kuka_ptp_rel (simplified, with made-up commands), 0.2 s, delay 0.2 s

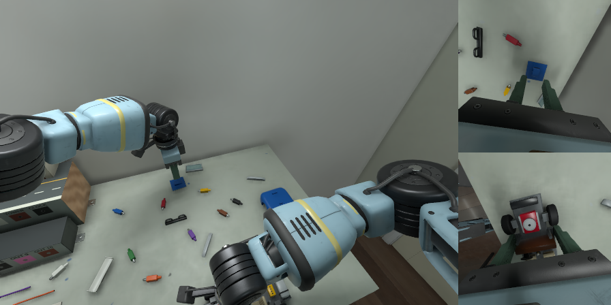R joints 97 13 -109 121 66 -77 5, 274 -4 21, 0 4 -100, 95 32 1, 75. L joints 112 17 -116 54 -73 69 -33, 633 182 71, 0 0 -100, 92 40 0, 32. Torso joints 452. Base. Head 0 42. Camera 170 0 573, 74 0 -67, 0 -100 0

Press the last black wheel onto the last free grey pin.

R: PTP_REL {A1 0.01, A2 -0.09, A3 -0.06, A4 -0.01, A5 0.01, A6 -0.06, A7 -0.01}
R: GRIP(87.9)
